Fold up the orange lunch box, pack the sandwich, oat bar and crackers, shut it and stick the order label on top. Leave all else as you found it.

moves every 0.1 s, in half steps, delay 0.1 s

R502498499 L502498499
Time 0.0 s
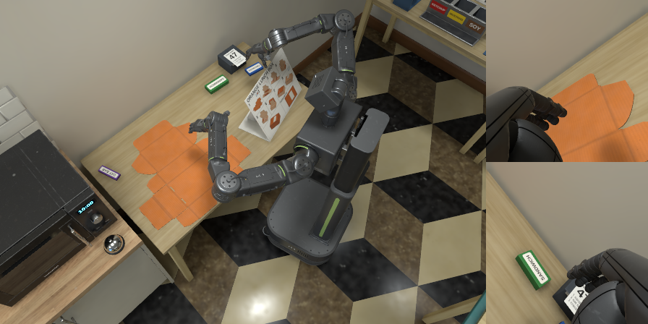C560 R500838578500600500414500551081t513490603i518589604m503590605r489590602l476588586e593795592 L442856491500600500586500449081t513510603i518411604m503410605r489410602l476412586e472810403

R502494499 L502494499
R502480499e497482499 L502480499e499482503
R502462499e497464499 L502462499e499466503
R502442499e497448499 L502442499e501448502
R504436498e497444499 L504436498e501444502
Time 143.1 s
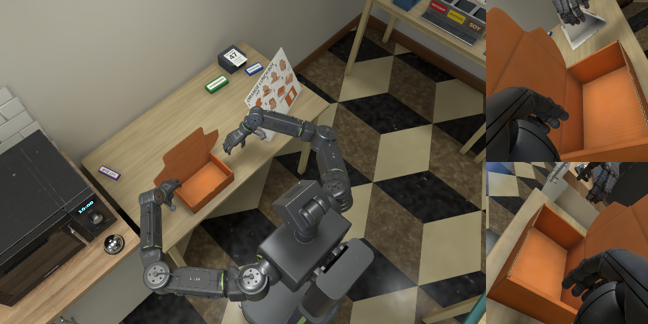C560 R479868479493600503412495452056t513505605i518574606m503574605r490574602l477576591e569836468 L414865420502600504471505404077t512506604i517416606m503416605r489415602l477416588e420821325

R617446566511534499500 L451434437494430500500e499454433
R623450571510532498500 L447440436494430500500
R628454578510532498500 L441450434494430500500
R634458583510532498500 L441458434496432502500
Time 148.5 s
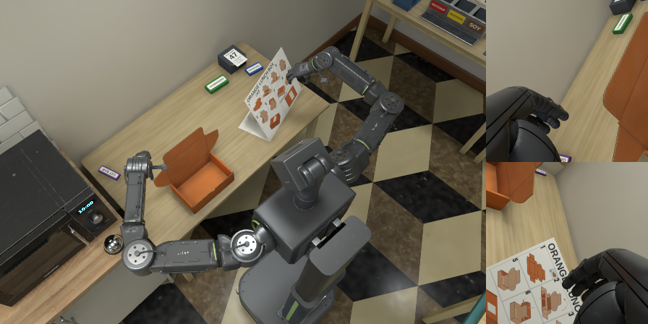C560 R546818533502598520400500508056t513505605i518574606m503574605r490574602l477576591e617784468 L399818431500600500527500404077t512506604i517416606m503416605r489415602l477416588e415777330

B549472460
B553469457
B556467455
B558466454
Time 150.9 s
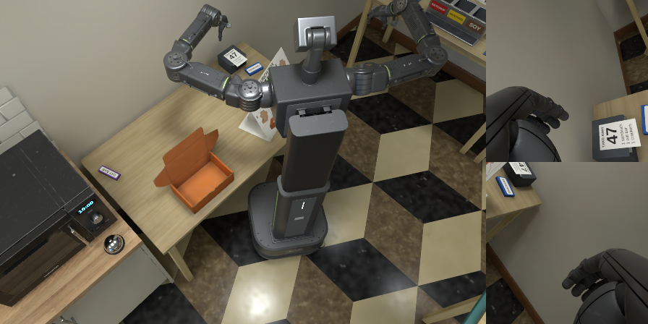C560 R640818616512598517419500558056t513505605i518574606m503574605r490574602l477576591e669783525 L462817604500600500473500404077t512506604i517416606m503416605r489415602l477416588e423777514

hold
hold
hold
hold
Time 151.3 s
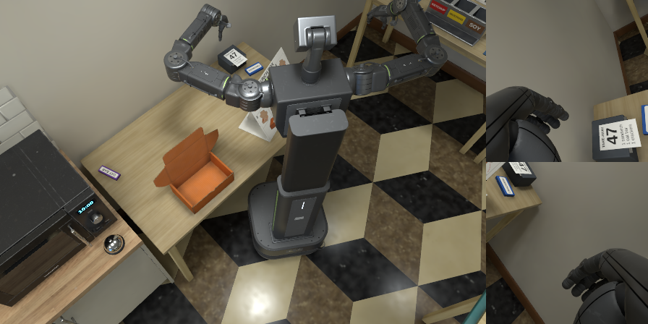C560 R640818616512598516419500558056t513505605i518574606m503574605r490574602l477576591e669783525 L462818605500600500473500404077t512506604i517416606m503416605r489415602l477416588e424777514

L480534496500480500500
L464570499500462500500
L450604500500446500500
L446616498500440500500
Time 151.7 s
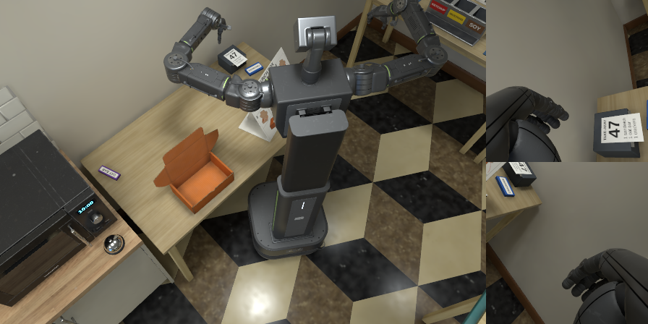C560 R640818616512598517419500558056t513505605i518574606m503574605r490574602l477576591e669783525 L459823605500600500484500401077t512506604i517416606m503416605r489415602l477416588e423778514

L450622498500436500500
L454626496500436500500
L462628497502436502500e516544525
L466630497502436502500
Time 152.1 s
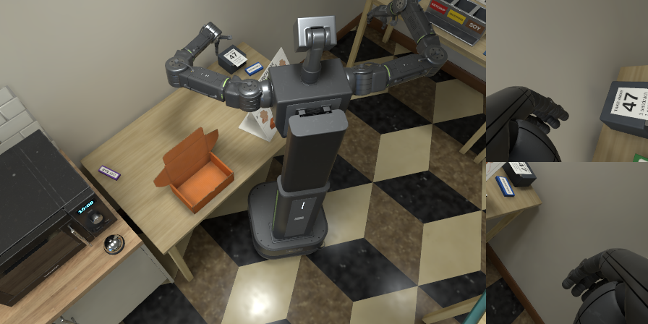C560 R640818616512598517419500558056t513505605i518574606m503574605r490574602l477576591e669783525 L451843605501600499518499402077t512506604i517416606m503416605r489415602l477416588e423784514

L478636498502442502500
L486642499502446502500
L494650498500452500500
L498654496500456500500e552578547
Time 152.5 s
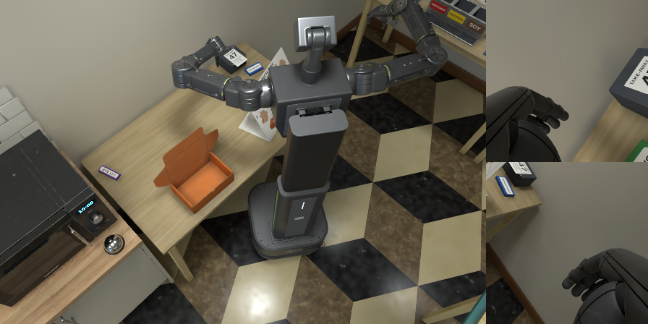C560 R640818616512598517419500558056t513505605i518574606m503574605r490574602l477576591e669783525 L447864605500600500548500412077t512506604i517416606m503416605r489415602l477416588e427793519

L500656496500466500500e558580545
L502648496502478502500e559576539
L502610496502488502500
hold
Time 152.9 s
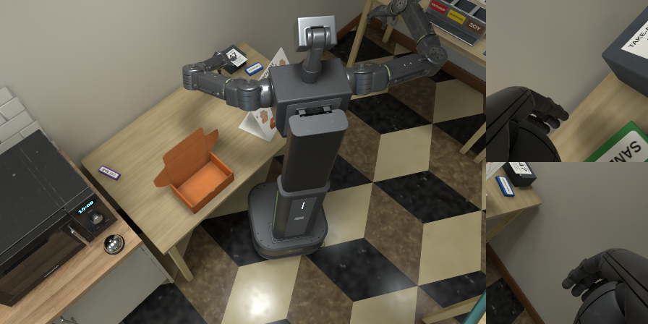C560 R640818616512598517419500558056t513505605i518574606m503574605r490574602l477576591e669783525 L447888605501600500563499422077t512506604i517416606m503416605r489415602l477416588e435805525

hold
hold
hold
L498500498
L498518498500498500500
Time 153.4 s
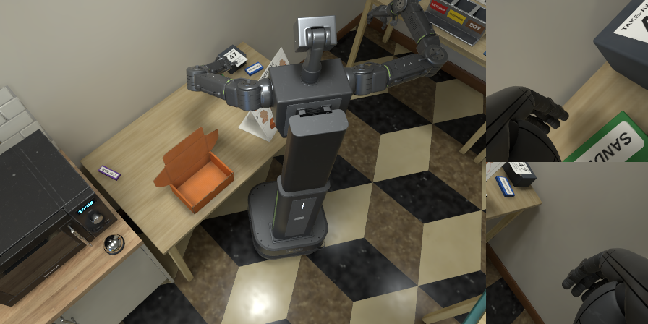C560 R640818616512598517419500558056t513505605i518574606m503574605r490574602l477576591e669783525 L447893605500600500564500423077t512506604i517416606m503416605r489415602l477416588e438809527

L500550500500496500500
L500576498500494500500
L502586498
L500570498
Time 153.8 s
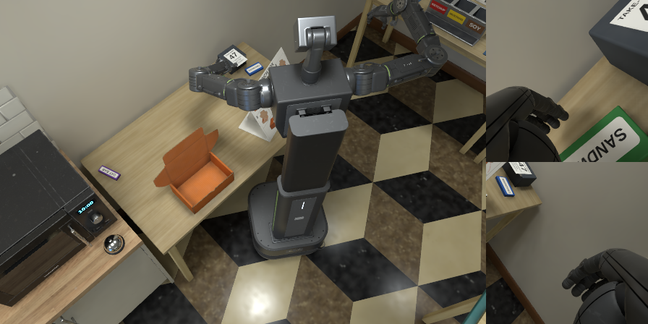C560 R640818616512598517419500558056t513505605i518574606m503574605r490574602l477576591e669783525 L447899605500600500565500424077t512506604i517416606m503416605r489415602l477416588e441813528

L500544498
hold
hold
Lt500494500i500504500m500505500r500505500l500504502
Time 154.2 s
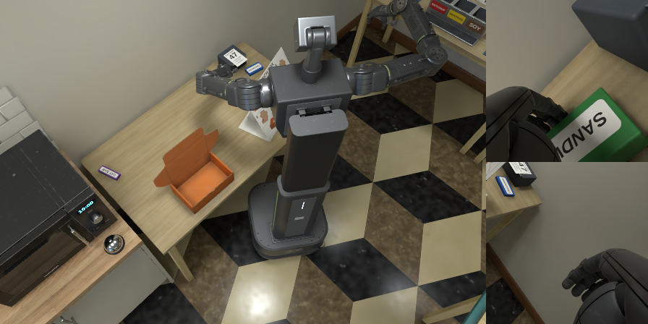C560 R640818616512598517419500558056t513505605i518574606m503574605r490574602l477576591e669783525 L447908605500600500566500425077t512506604i517416606m503416605r489415602l477416588e447818529

hold
Lt500494500i500504499m500505500l500504502
Lt500494500i500503499m500505500r500505500l500504502
Lt500494500i500504500m500505500l500504502
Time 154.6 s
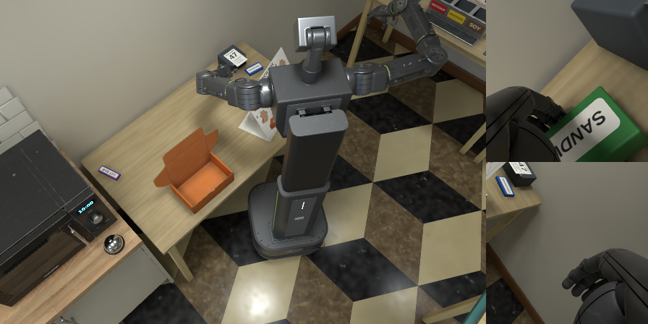C560 R640818616512598517419500558056t513505605i518574606m503574605r490574602l477576591e669783525 L447908605500600500566500425067t512500604i517420605m503421605r490420602l477420590e447818529

Lt500494500i500506500m500505500r500505500l500504501
Lt500498500i500507500m500505500r500505500l500505501
Lt500501500m500505500r500505500l500502500
Li500506500m500505500r500505500l500498499
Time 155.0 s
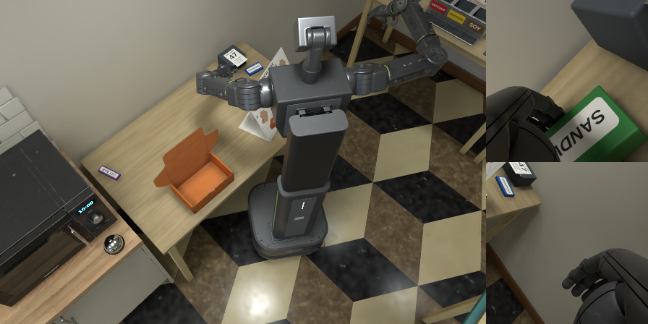C560 R640818616512598517419500558056t513505605i518574606m503574605r490574602l477576591e669783525 L447908605500600500566500425056t513495604i517427605m503427605r490426602l477426592e447818529

Li500500501m500505500r500505500
Lt500495500i500501500m500499500r500505500
Lt500489500i500504500m500499500
Lt500484500i500507500m500501500r500501500
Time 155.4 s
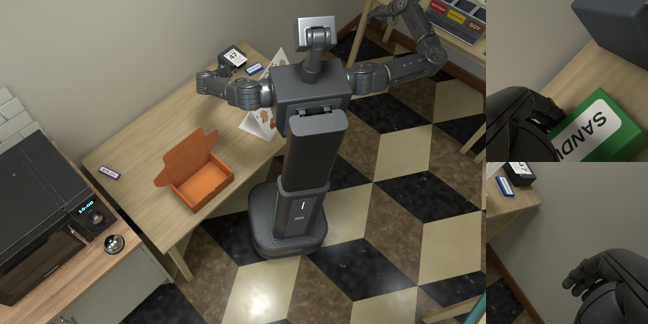C560 R640818616512598517419500558056t513505605i518574606m503574605r490574602l477576591e669783525 L447908605500600500566500425056t513498604i517429606m503430605r490431602l478428592e447818529

Li500506500m500503500
Li500507500m500504500
Li500508499m500504499
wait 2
L498464498
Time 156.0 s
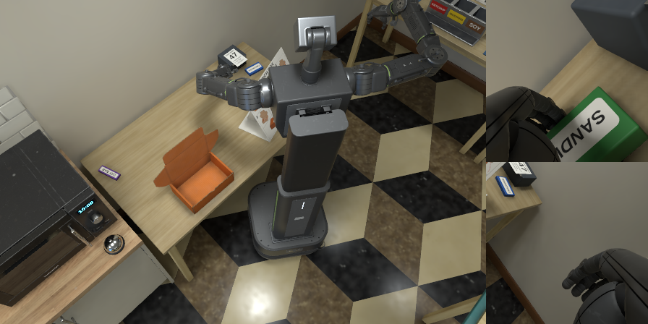C560 R640818616512598517419500558056t513505605i518574606m503574605r490574602l477576591e669783525 L447908605500600500566500425052t513495605i517430605m503430605r489430602l478427592e447818529

L498426498e460454493
L498382498e441430487
L500354496500502500500e435418481
L503344492500516498500e432414472
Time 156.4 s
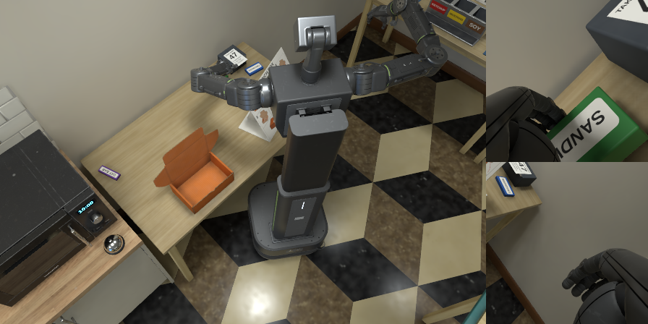C560 R640818616512598516419500558056t513505605i518574606m503574605r490574602l477576591e669783525 L447897605500600500566500425052t513495605i517430605m503430605r489430602l478427592e442813528

L507344487500532498500
L512350479500550500500
L519352469500560500500
L523356464500566500500
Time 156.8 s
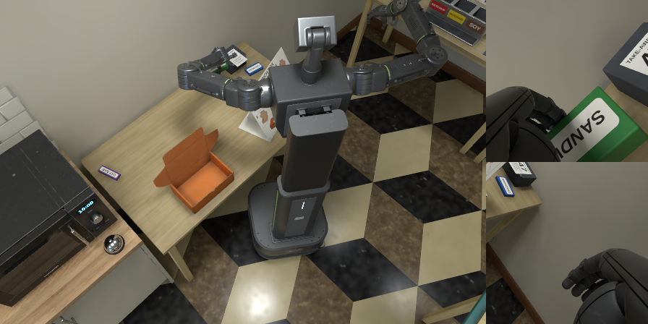C560 R640818616512598516419500558056t513505605i518574606m503574605r490574602l477576591e669783525 L449874604500600501552501415052t513495605i517430605m503430605r489430602l477426592e431800522

L528360458498568500500
L530368456500568500500e461434437
L530378454500568500500
L532394452500568498500
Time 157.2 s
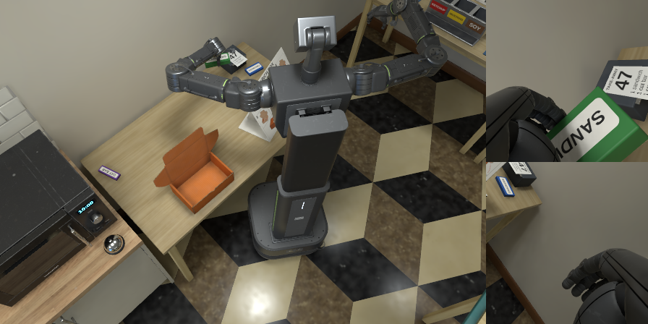C560 R640818616512598517419500558056t513505605i518574606m503574605r490574602l477576591e669783525 L453852598499600500519500402052t513495605i517430605m503430605r489430602l477426592e423789511

L534412451500570498500
L537430447500570498500
L539442445500568500500
L541450443500568500500
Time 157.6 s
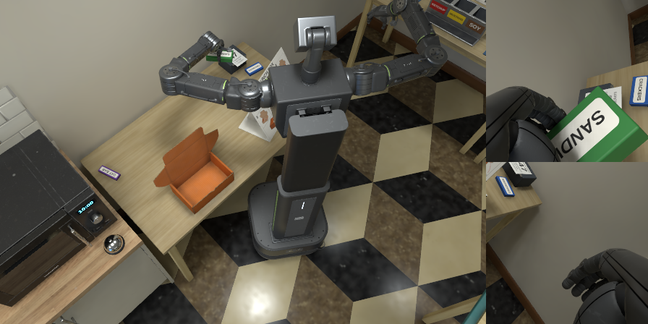C560 R640818616512598517419500558056t513505605i518574606m503574605r490574602l477576591e669783525 L458839590500600500482500402052t513495605i517430605m503430605r489430602l477426592e419783502

L543452441500568500500
L543456439500568498500
L543458437500568498500
L546460436500570498500
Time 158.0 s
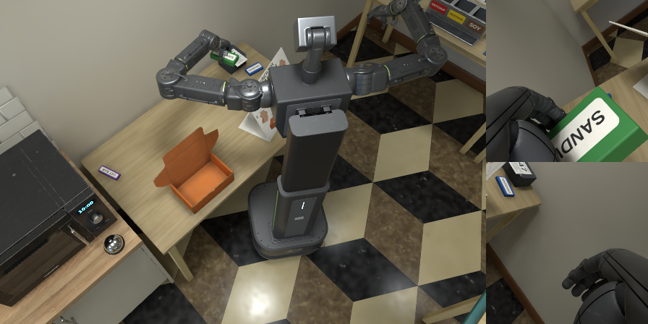C560 R640818616512598517419500558056t513505605i518574606m503574605r490574602l477576591e669783525 L465832581499600500448500414052t513495605i517430605m503430605r489430602l477426592e418781496

L547462436500570500500
L550464434498570500500
L550468432498568500500
L550470430498568498500
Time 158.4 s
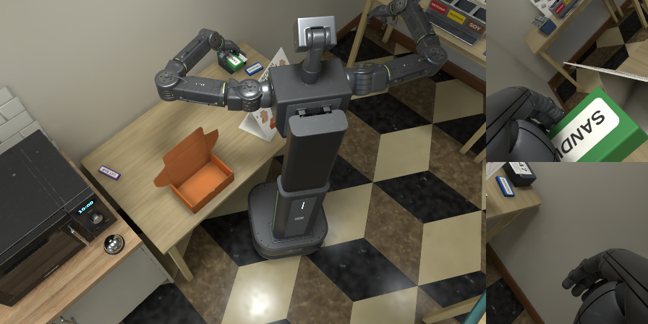C560 R640818616512598517419500558056t513505605i518574606m503574605r490574602l477576591e669783525 L472827571499600500421500439052t513495605i517430605m503430605r489430602l477426592e417780494

Re500502502 L550474430500568498500e501490506
L552476428500568498500
L550480430500566498500
L537486447500548500500
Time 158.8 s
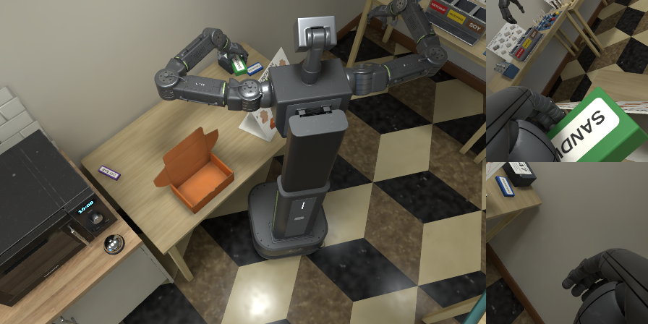C560 R640818616512598517419500558056t513505605i518574606m503574605r490574602l477576591e669783525 L480823561500600501404500471052t513495605i517430605m503430605r489430602l477426592e417779494

hold
L507496487498512500500
L502498494
hold
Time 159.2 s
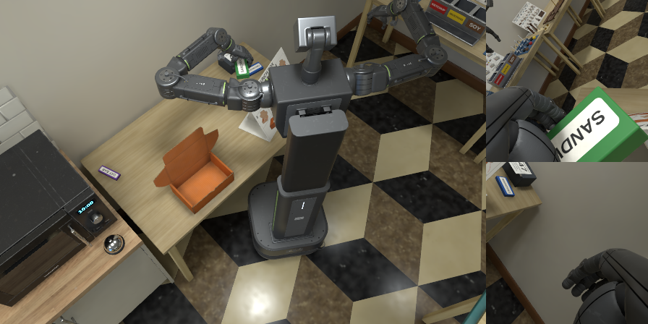C560 R640818616512598517419500558056t513505605i518574606m503574605r490574602l477576591e669784525 L484822556500600500401500487052t513495605i517430605m503430605r489430602l477426592e417779495

hold
B499500503
B497501511
B493502522
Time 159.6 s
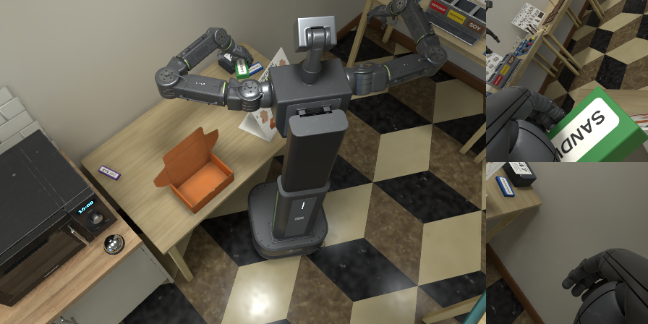C560 R639818617512598517418500558056t513505605i518574606m503574605r490574602l477576591e669784525 L483822555500600500401500487052t513495605i517430605m503430605r489430602l477426592e417779495

B489502535
B486503546
B483504557
B480504565
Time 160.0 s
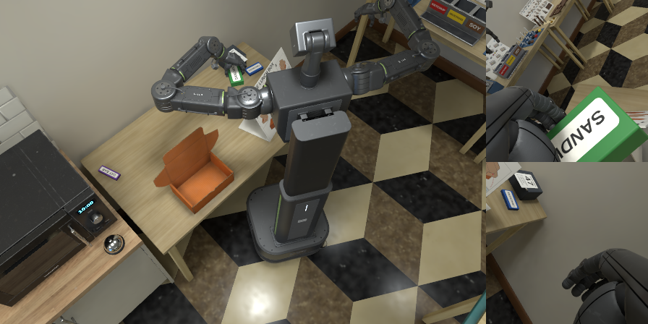C560 R623818621510598518413500549056t513505605i518574606m503574605r490574602l477576591e663783532 L475822543500600500403500477052t513495605i517430605m503430605r489430602l477426592e416779479

B478504572
B476504577
B475505581
B475505583
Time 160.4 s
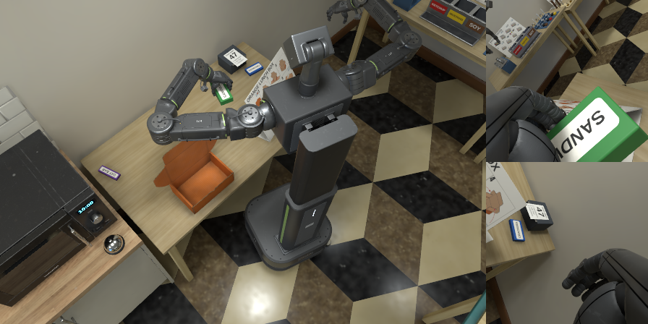C560 R591818624506598519405500530056t513505605i518574606m503574605r490574602l477576591e649783545 L462822517500600500410500457052t513495605i517430605m503430605r489430602l477426592e417779444

B475505583
B475504581
B477504576
B479504570
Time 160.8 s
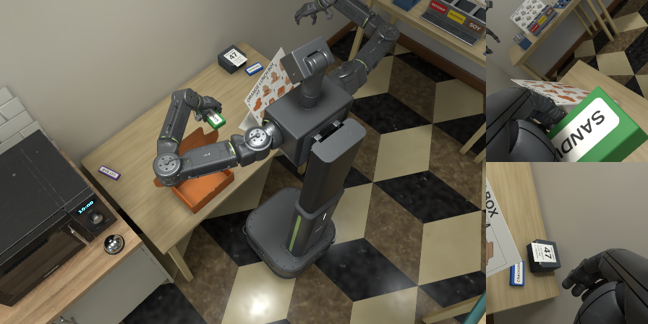C560 R550818618501598520400500504056t513505605i518574606m503574605r490574602l477576591e625784558 L453822482500600500424500435052t513495605i517430605m503430605r489430602l477426592e431779395

B481504562
B484503553
Lt499487499m500503500r501503499l500499500 B487502542
B491502531
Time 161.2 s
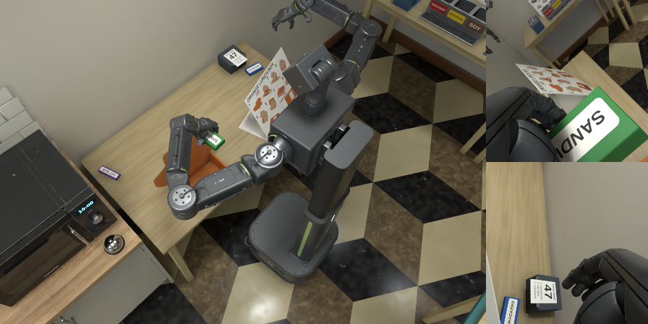C560 R530818610498598520401500490056t513505605i518574606m503574605r490574602l477576591e613784561 L453822462500600500434500425052t513495605i517430605m503430605r489430602l477426592e442779375

B494502519
hold
hold
hold
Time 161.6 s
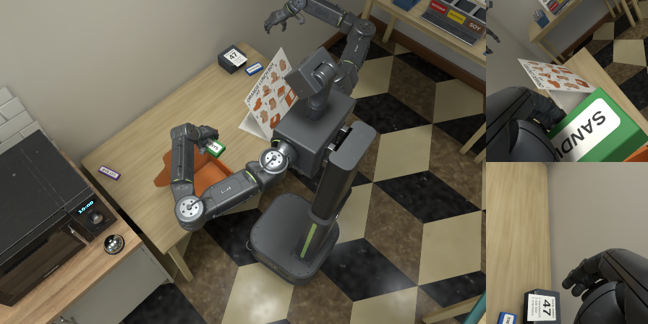C560 R523818607497598520401500485056t513505605i518574606m503574605r490574602l477576591e607784563 L453822455500600500438500422052t513495604i517430605m503430605r490430602l477425592e448779366

hold
hold
hold
hold
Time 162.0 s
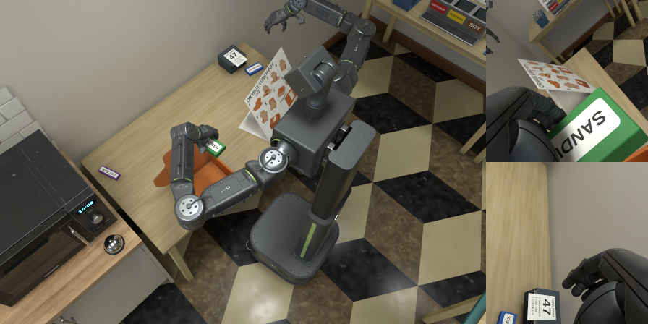C560 R523818608497598520401500485056t513505605i518574606m503574605r490574602l477576591e607784562 L453822456500600500437500422052t513495604i517430605m503430605r490430602l477425592e448779366

hold
hold
L503548492500506500500
L507596483500512500500
L506640479500518500500
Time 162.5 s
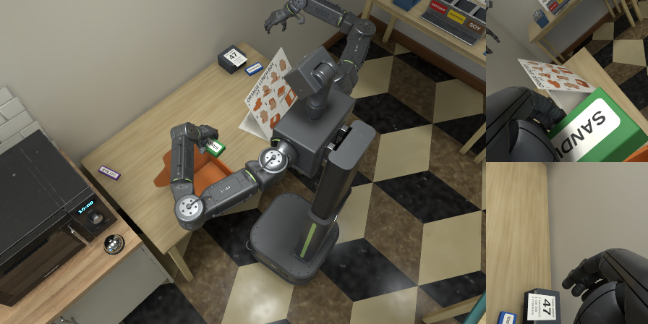C560 R523818608497598520401500485056t513505605i518574606m503574605r490574602l477576591e607784562 L453823455500600500437500422052t513495604i517430605m503430605r490430602l477425592e448779366

L504652483501520502500
L496656495
L487656509e477544547
L476654521t501487499r500502500
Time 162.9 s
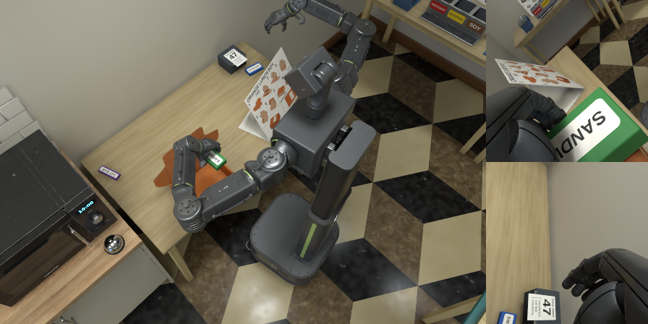C560 R523818608497598520401500485056t513505605i518574606m503574605r490574602l477576591e607784562 L454845453500600500430500429052t513495604i517430605m503430605r490430602l477425592e447785367

L470652529
L465652533
L466642535
L474604525
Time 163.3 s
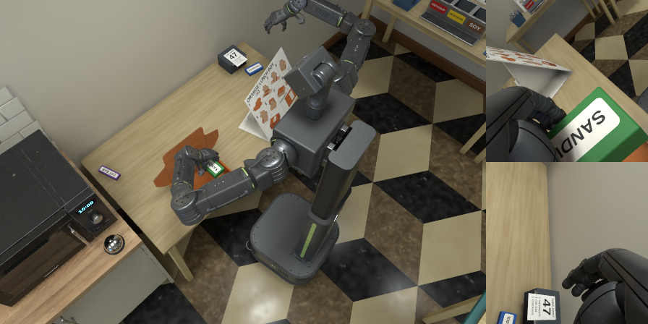C560 R523818608497598520401500485056t513505605i518574606m503574605r490574602l477576591e607784562 L449870457500600500429500430052t513495604i517430605m503430605r490430602l477425592e443794378

L486558515
L494520505501500502500
hold
hold
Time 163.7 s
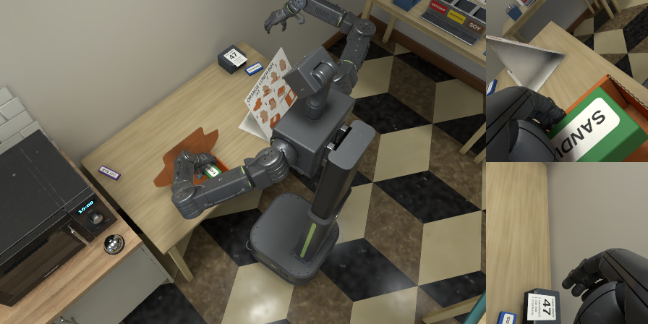C560 R523818608497598520401500485056t513505605i518574606m503574605r490574602l477576591e607784562 L446883461500600500429500430052t513495604i517430605m503430605r490430602l477425592e442801385

hold
L498536501e499516520
L500574503e502536536
L500608503
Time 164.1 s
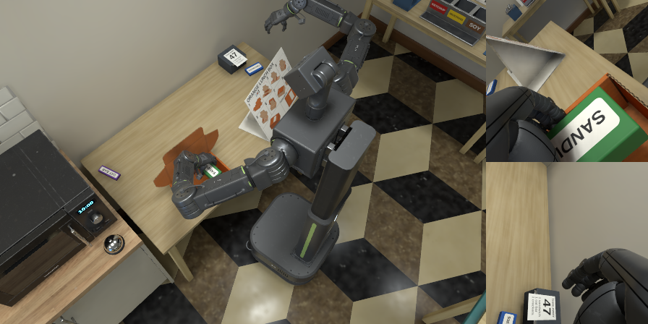C560 R523818608497598520401500485056t513505605i518574606m503574605r490574602l477576591e607784562 L446886461500600500429500430052t513495604i517430605m503430605r490430602l477425592e442803387

L500616500
L502602499
L503578497t500490500i500505500m501502500
L503548497t500497500i500502500m500501500r500501500
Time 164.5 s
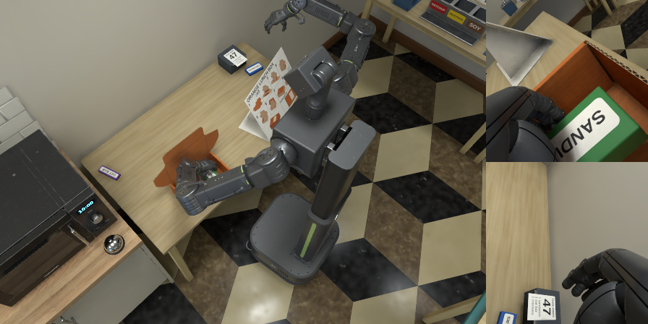C560 R523818608497598520401500485056t513505605i518574606m503574605r490574602l477576591e607783562 L446901462501600500429500430052t513495604i517430605m503430605r490430602l477425592e444811392

Lt500501500i500499500m500499500r500499500
Lt500501500i500499500r500498500l500499499
Lt500501500i500498500m500498500r500498500l500498499
Lt500502500i500498500m500497500r500497500l500496499
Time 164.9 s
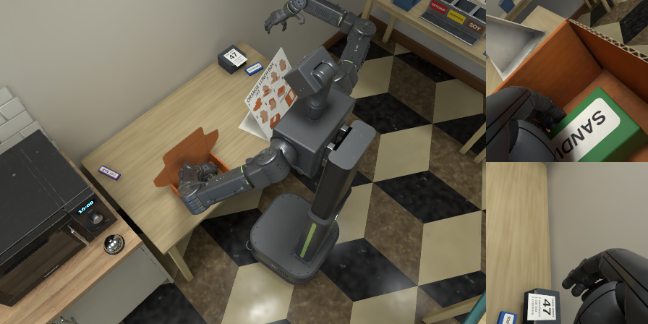C560 R523818608497598520401500485056t513505605i518574606m503574605r490574602l477576591e607783562 L446908462500600500429500430056t513497604i518429605m503429605r490429602l477425592e445815394

Lt500503500i500497500m500496500r500496500l500498500
Li500497500r500497500
Lt499500500i500497500m500498500r500497500
hold
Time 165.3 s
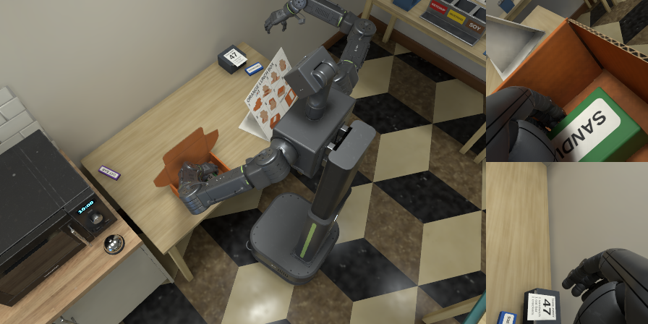C560 R523818608497598520401500485056t513505605i518574606m503574605r490574602l477576591e607783562 L446908462500600500429500430062t513499604i518426605m503425605r490425602l477422591e445815394

Lt500498500
hold
Lt500499500
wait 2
L500448497
L502398496e478434463
L503354495e474408449
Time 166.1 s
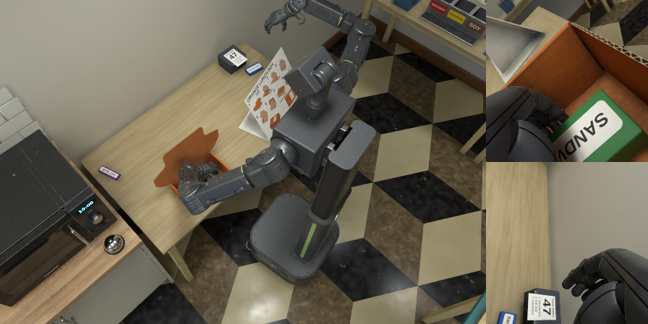C560 R523818608497598520401500485056t513505605i518574606m503574605r490574602l477576591e607783562 L446904462500600500429500430061t513498604i518424605m503424605r490424602l477423591e445815394

L508340491500496500500
L521338484500482500500
L534338478499464498500
L549338471500450497500
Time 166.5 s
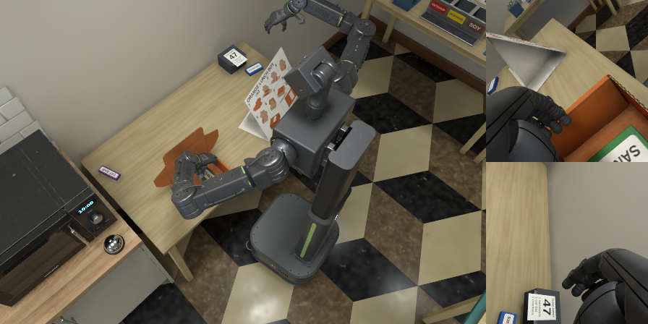C560 R523818608497598520401500485056t513505605i518574606m503574605r490574602l477576591e607784562 L447880460499600500432499427061t513498604i518424605m503424605r490424602l477423591e442800384

L555340468500444497500t500502500i500498500m500497500r500498500l499497499
L549350471502440499500i500497500r500497500l499496499
L534362478502438499500t500502500m500497500
L506376489502436499500
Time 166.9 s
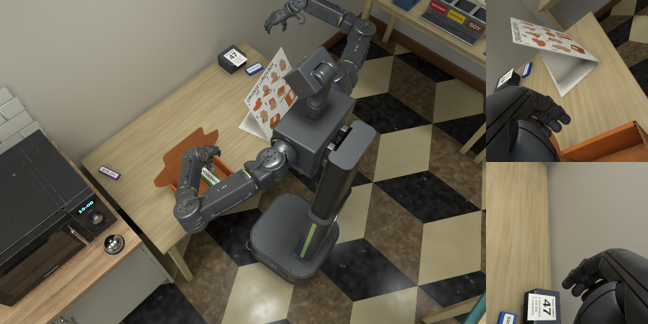C560 R523818608497598520401500485056t513505605i518574606m503574605r490574602l477576591e607784562 L455856456499600500457499410065t513500604i518422605m503422605r490422602l477421590e447788368

L479388500500434497500
L454398508500434497500
L437406513502432499500
L422412514500432500500e495476504
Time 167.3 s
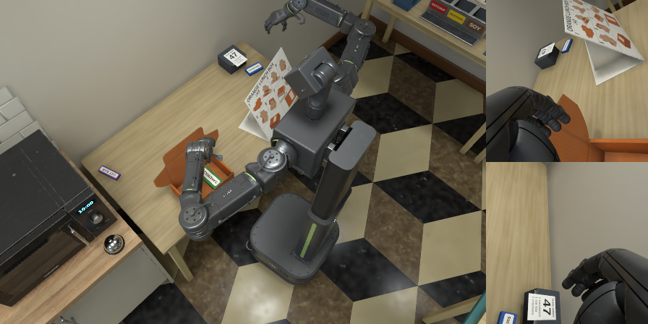C560 R523818608497598520401500485056t513505605i518574606m503574605r490574602l477576591e607784563 L451838456500600500491500400067t513500604i518421605m503421605r490421602l477421590e452783360

Re501494502 L412416518500432500500e488474516
L399422521500432500500
L396430524501436502500
L421450519501454502500
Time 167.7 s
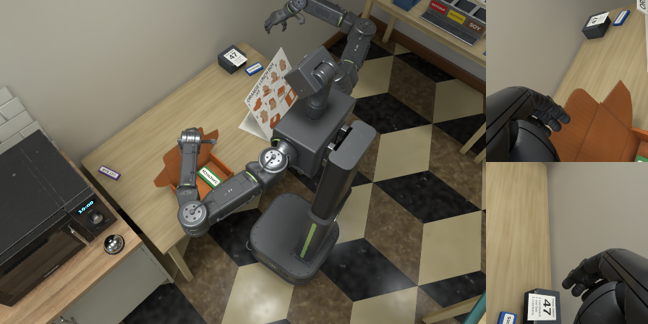C560 R523818608497598520401500485056t513505605i518574606m503574605r490574602l477576591e607783562 L437825459501600500528499404067t513500604i518421605m503421605r490421602l477421590e451779361

hold
L484488503
hold
L500498497500498500500
